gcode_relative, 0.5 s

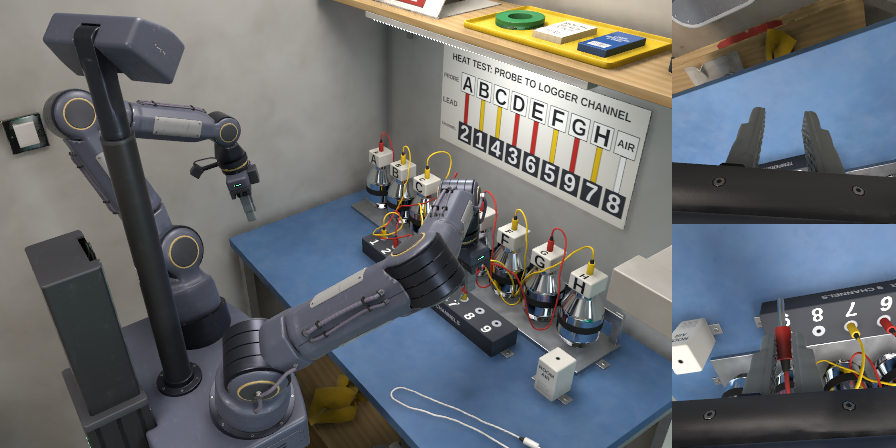R 556 -193 208, 16 -2 -99, 11 99 0, 12. L 287 271 262, 16 -8 -98, 44 90 0, 32. Base. Camera -215 -931 1030, 44 72 -54, 83 -55 -5

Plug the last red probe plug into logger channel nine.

T1 G91 G1 X74.6 Y-8.1 Z-29.0 A-3.1 B-26.1 C4.7 S0.0
